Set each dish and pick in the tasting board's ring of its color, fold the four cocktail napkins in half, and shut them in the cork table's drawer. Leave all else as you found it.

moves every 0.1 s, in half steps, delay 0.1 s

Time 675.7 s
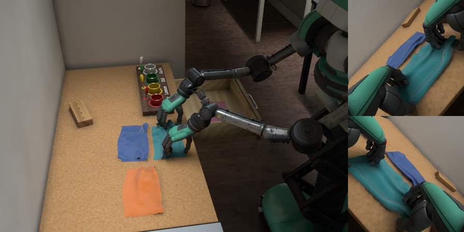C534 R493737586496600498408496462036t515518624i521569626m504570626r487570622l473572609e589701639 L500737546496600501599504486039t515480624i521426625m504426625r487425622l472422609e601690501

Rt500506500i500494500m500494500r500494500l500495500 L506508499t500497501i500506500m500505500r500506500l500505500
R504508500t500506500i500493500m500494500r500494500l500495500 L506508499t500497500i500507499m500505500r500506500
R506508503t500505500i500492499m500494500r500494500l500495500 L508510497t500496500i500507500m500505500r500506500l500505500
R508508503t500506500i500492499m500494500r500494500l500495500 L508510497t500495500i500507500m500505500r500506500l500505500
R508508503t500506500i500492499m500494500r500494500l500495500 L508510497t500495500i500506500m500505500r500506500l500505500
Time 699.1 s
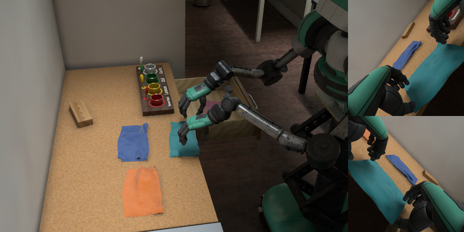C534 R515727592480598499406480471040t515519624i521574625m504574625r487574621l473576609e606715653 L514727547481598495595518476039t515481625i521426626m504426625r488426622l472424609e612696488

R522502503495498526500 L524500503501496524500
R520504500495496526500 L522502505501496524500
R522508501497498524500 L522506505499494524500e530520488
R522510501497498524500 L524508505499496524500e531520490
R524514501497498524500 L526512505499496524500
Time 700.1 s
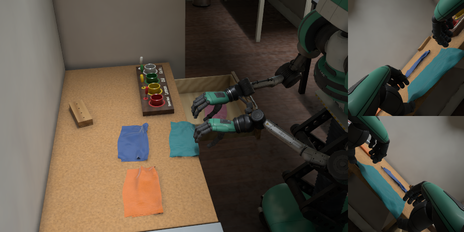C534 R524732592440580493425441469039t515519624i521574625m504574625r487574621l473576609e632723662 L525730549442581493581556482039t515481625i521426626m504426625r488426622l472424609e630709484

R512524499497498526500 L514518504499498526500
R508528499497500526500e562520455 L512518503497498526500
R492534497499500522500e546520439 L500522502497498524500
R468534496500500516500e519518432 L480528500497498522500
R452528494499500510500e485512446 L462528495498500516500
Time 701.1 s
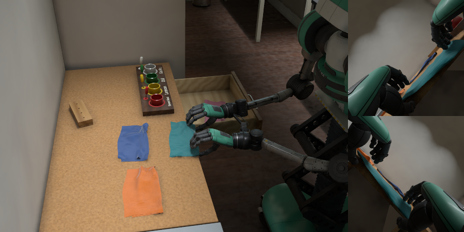C534 R516741591422562490443423470039t515519624i521574625m504574625r487574621l473576609e640729645 L518738549422562490562576482039t515481625i521426626m504426625r488426622l472424609e634716492

hold
R500498500
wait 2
R500498500 L500498500
L498494502
R498494502 L498486502
R498492502 L496482503
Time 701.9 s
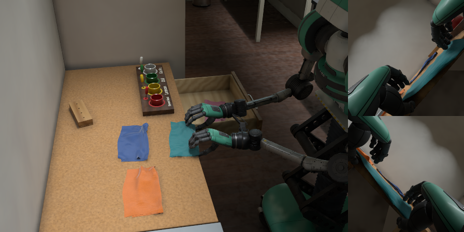C534 R515741590422562490443423470039t515519624i521574625m504574625r487574621l473576609e639729645 L518737549422562490562576482039t515481625i521426626m504426625r488426622l472424609e634716492

R498492502 L494480501
R498494502 L490482503
R496494500 L488486501
R496494500 L488490501e488494501
R498496500 L490492499t500495499e490494499
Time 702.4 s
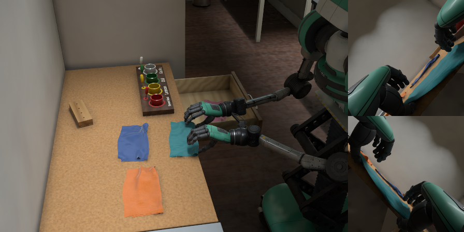C534 R514740591422562490443423470039t515519624i521574625m504574625r487574621l473576609e638729647 L516734550422562490563576482044t515485625i521426626m504426625r488426622l472424609e632716492

L490496497t500492499e492496501
Lt500490499e496498501
Lt500488499
Lt500487499
Lt500485499
Lt500484498
Lt500483498
Lt500482498
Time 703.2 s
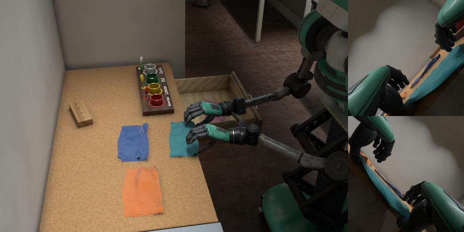C534 R514739591422562490443423470039t515519624i521574625m504574625r487574621l473576609e638728647 L516733550423563490563575482045t515486625i521426626m504426625r488426622l472424609e631715492

R498500500 L492496499t500481498
Lt500480497
R496502500 Lt500480497
R498502500 Lt500479497
Lt500478497
Lt500477496
Lt500477496
Rt500505500i500495500m500495500r500495500l500495500 Lt500492499i500505500m500505500r500505500l500506500
L492496497t500496499
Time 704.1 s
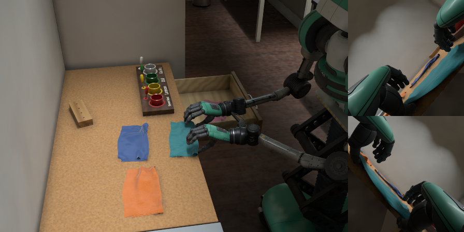C534 R514739591422561490443423470039t515520624i521574625m504574625r487574621l473576609e638728647 L516734550423563490564575482044t515485625i521426626m504426625r488426622l472424609e631715492

R500502500l500495500 L492498497t500496500i500505500m500505500r500505500
Rt500504500i500495500m500495500r500495500l500495500 L496502498t500496500i500506500m500505500r500505500l500505500
R502500500t500504500l500495500 L498504500t500497500i500505500m500505500r500505500l500505500
R502500500i500496500m500495500r500496500l500495500 L498506500t500498500i500506500m500505500r500505500l500505500
Rt500504500i500495500m500495500r500496500l500495500 L498508500i500506500m500505500r500505500l500505500
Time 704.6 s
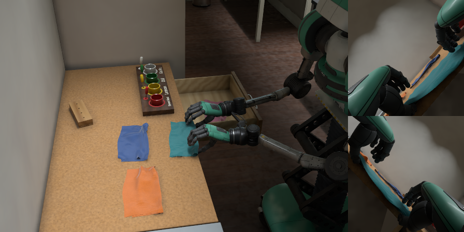C534 R514739591422562490443423470025t515527624i521566625m504566625r487566621l473568609e638728647 L516734550422562490563576482037t515487625i521435626m504435625r488434622l472433609e631715492

R502500500t500504500m500495500r500496500l500495500 L500508498i500506500m500505500r500505500l500505500
Rt500504500i500495500m500495500r500496500l500495500 L500508498i500506500m500505500r500505500l500505500
Rt500504500i500495500m500495500r500495500l500495500 L500508498i500506500m500505500r500505500l500505500
R502500500t500504500i500495500m500495500r500495500l500495500 L500508500i500506500m500505500r500505500l500505500
Rt500504500i500495500m500495500r500495500l500495500 L502510500i500506500m500505500r500505500l501505500
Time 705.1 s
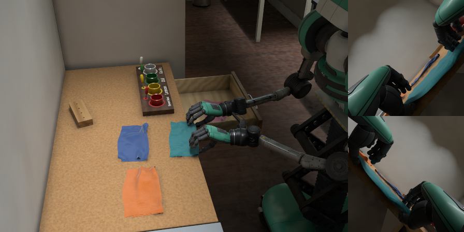C534 R515739591422562490443423470012t515532624i521559625m504559625r487560621l473560609e638728647 L516735550422562490563576482026t515484625i521444626m504442625r488442622l472440609e632715492

Rt500504500i500495500m500495500r500495500l500495500 L502508500i500507499m500505500r500505500l501505500
R502500500t500505500i500495500m500495500r500495500l500495500 L502506500i500507499m500505500r500505500l500505500
Rt500505500i500494500m500495500r500495500l500495500 L502502500m500505500r500505500l500505500
Rt500506500i500493499m500494500r500495500l500495500 L502502500i500503499m500505500r500506500l500505500
Rt500507499i500492498m500494499r500495500l500495500 Lt500491500i500498501m500501500r500501500l501500500
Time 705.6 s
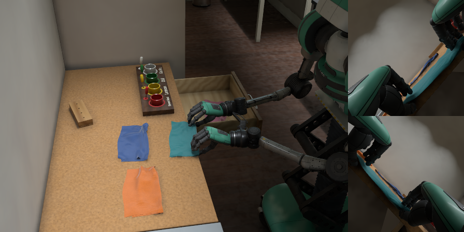C534 R515739591422561490443423470002t515536625i521554627m504553626r487553622l473553609e639728647 L517736550422562490563576482018t515485625i521454624m504450625r488449622l472448609e633716492

Rt500508499m500494499r500495500 Lt501485498i500502499m500501499r500503499l500502500
Rt500508498m500496498 Lt500490500i500499501m500502500
Rt501516495i499490497m501494497 Lt501488498i500503498m500503499
Rt502524491i499486495m501492496 Lt501487498i500503499m500503499
Rt502525490i498484494 Lt501486498m500503499
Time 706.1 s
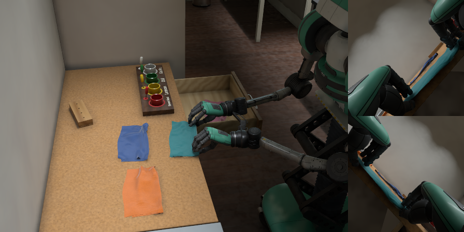C534 R515739591422561490443423470000t516537626i521552626m503552627r487547622l473549609e639728647 L517737550422562490563576482007t515478625i521458623m504453625r488453621l472451609e633716492

Rm501491495
Rt502526490
Ri501485494 Lt501488498
Li500499500
L498494500t500492498i500492502m500493501r499493501l499494501
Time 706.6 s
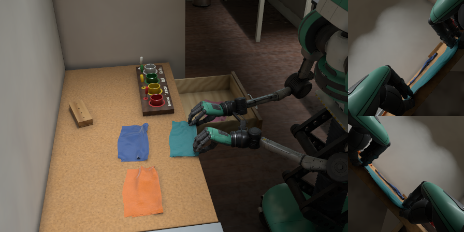C534 R515739591422561490443423470000t515538626i520552626m503552627r487547622l473549609e639728647 L517737550422562490563575482005t515476625i521457623m504455624r488453621l472451609e633716492

L500494500t500499499i501479504m500480502r499486501l498485501
L504494500502500500500t500504499i501470503m500475502r499477501l499477501
L508494501502498498500t500505500i500476501m500478500r500482500l501479499
L510498501500500496500t500505500i500485499r501490499
L510500501t500502500m500494499r501493499l502494499
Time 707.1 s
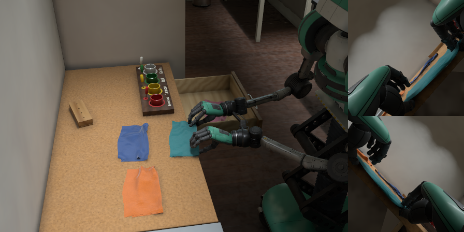C534 R515739591422561490443423470000t516538626i522552626m503552627r487547622l473549609e639728647 L518736550423563490563575483034t515479624i521430626m504430626r487431622l471427610e634716492

L506500501500500498500
L504500500i500499500
L502500500
hold
hold
hold
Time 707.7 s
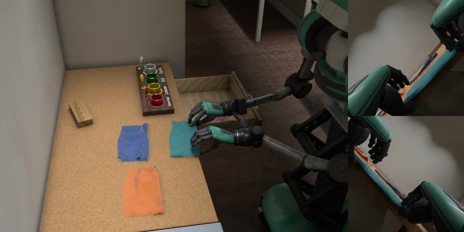C534 R515739591422561490443423470000t516538626i522552626m503552627r487547622l473549609e639728647 L520736550424564490564575483039t515481624i521426626m504426625r488426621l473424609e634716491

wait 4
L500502500
L500506502500500502500
L502510502500500504500
L501510504499500506500
L500510502499500506500
R500502502 L500510502501500506500
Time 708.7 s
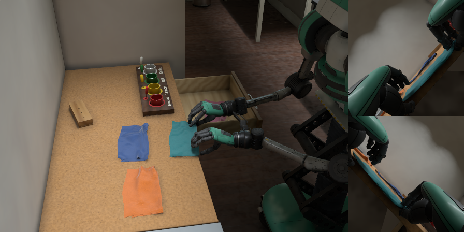C534 R515739591422561490443423470000t516538626i522552626m503552627r487547622l473549609e639728647 L520738551422562490562576483039t515480624i521426626m504426625r488426621l473424609e635717492

R501502506 L500510504
R503500510 L499510506500498504500
R504500515500500502500 L497508510
R504498519500500504500 L497504512500500502500
R506498517 L494500513
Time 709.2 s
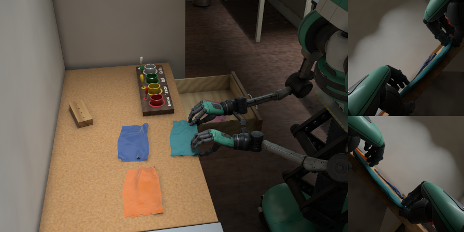C534 R516739593421561490444423470000t516538626i522552626m503552627r487547622l473549609e640728648 L519740552420559489560578483039t515480624i521426626m504426625r488426621l473424609e635718495

R504496515500500502500 L495500511
R502498512500500502500 L497500510
R501498508 L497500506
R501498504 L498500504
R502498500
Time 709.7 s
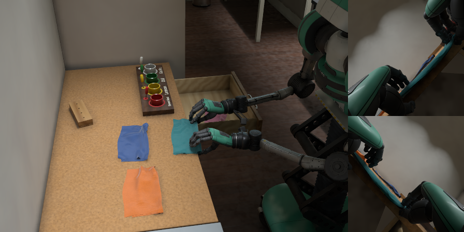C534 R517739596420560490445422470000t516538626i522552626m503552627r487547622l473549609e643729648 L518741554420559490560578483039t515480624i521426626m504426625r488426621l473424609e634719497

R502500500
hold
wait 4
R502498500
hold
hold
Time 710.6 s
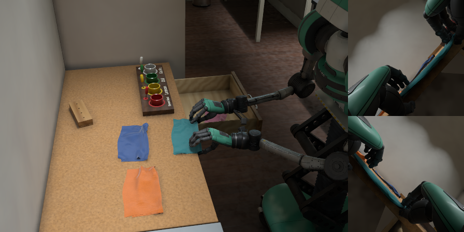C534 R517739596420559490445422470000t516538626i522552626m503552627r487547622l473549609e643729649 L518741554420559490560578483039t515480624i521426626m504426625r488426621l473424609e634719497

hold
L502498500t500495500i500506500m500505500r500504500l500504500
L504498500
L504496500t500495500i500506500r500504500l500504500
L504496499t500496500i500506500m500505500r500504500l500505500e497496494
L504496499t500497500i500506500r500504500l500505500
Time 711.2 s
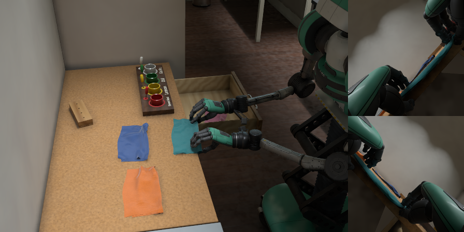C534 R517739596420560490445422470000t516538626i522552626m503552627r487547622l473549609e643729649 L519740554420559490560578483029t515476624i521433626m504431625r488430621l473428609e634719497

Lt500497500i500506500m500505500r500504500l500505500
L504498500t500496500i500506500m500505500r500504500l500505500
L504496500t500496500i500506500m500505500r500504500l500505500
L504496500t500496500i500506500m500505500r500504500l500506500
Lt500496500i500506499m500505500r500504500l500506500
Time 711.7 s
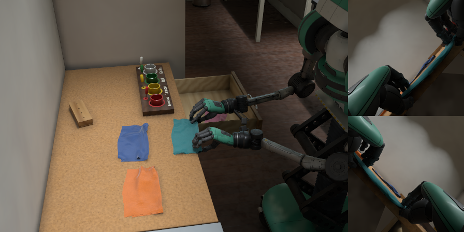C534 R517739596420559490445422470000t516538626i522552626m503552627r487547622l473549609e643729649 L520739554420559490560578483015t515470624i521442626m504438625r488436621l472436609e634718496

L502498500t500496500i500506499m500505500r500504500l500506500
Lt500496500i500506500m500505500r500504500l500506500
Lt500496500m500505500r500504500l500506500
Lt500495500i499506499m500505500r500504500l500506500
Lt500495500i499506498m500505500r500504500l501506500
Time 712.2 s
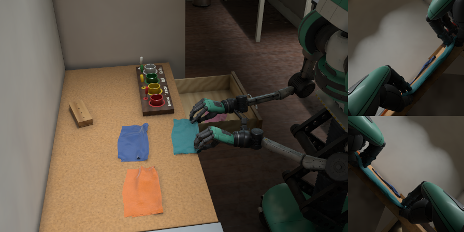C534 R517739596420559490445422470000t516538626i522552626m503552627r487547622l473549609e643729649 L520739554420559490559579483005t515466625i522447626m504446625r488442621l472445610e634718495

Lt500493500i499504499m500505500r500504500l501505500
Lt500497499m500506499r500504500
Lt500491497i500508497m501503498r500508500
Lt501483494i499513495m501505497
Lt502475491i498516493m501506496
